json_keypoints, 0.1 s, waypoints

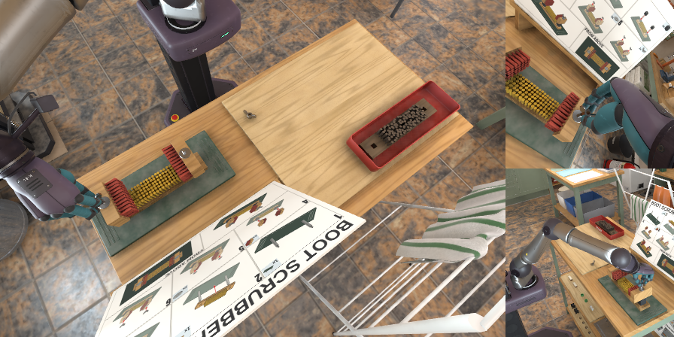R 513 -456 157, 3 1 -100, 99 13 4, 9, tips 15 33 124, 23 56 126, 7 58 126, -10 43 56, -22 42 51. Base. Camera 783 -242 660, -26 19 -95, 57 82 1
{"arm": {"points": [508.8, -457.6, 276.5, 498.8, -458.3, 156.1, 527.1, -454.6, 157.1], "thumb": [14.9, 33.2, 124.4], "index": [23.4, 55.6, 125.7], "middle": [6.6, 57.9, 125.6], "ring": [-10.0, 43.5, 55.6], "little": [-21.9, 41.7, 50.9]}, "base": [0.0, 0.0, 0.000]}

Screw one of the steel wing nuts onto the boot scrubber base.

{"arm": {"points": [507.9, -456.6, 276.4, 502.2, -456.8, 156.1, 522.0, -454.1, 156.8], "thumb": [14.6, 43.3, 121.5], "index": [22.4, 51.2, 124.2], "middle": [5.4, 51.3, 123.4], "ring": [-10.2, 43.7, 55.4], "little": [-21.0, 40.4, 52.1]}, "base": [0.4, -0.5, 0.000]}
